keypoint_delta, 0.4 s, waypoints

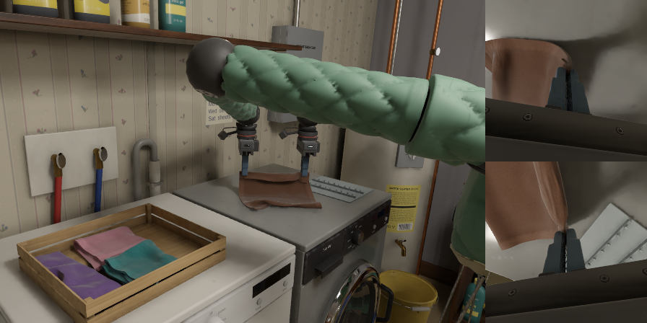R 234 364 1246, -1 100 0, -6 0 100, 4. L 20 365 1233, 0 100 0, -6 0 100, 4. Base. Camera 449, 1 26 97, 100 -4 0

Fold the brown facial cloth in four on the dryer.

R499499503502501496502501505 L498499502502500506502501497 B500500500
